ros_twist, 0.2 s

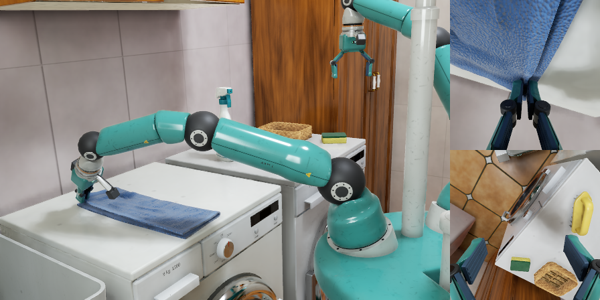R 475 -59 299, 0 0 -100, 21 98 0, 96. L 444 799 31, 61 24 -75, -61 75 -26, 6. Camera -825 674 469, 94 -22 -26, -24 -97 -5

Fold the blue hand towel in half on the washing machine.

right_twist: {linear: {x: 0.000, y: 0.000, z: 0.000}, angular: {x: 0.00, y: 0.00, z: 0.00}}
right_gripper: {position: 0.096}
left_twist: {linear: {x: -0.016, y: 0.014, z: 0.008}, angular: {x: 0.02, y: -0.01, z: 0.00}}
left_gripper: {position: 0.026}
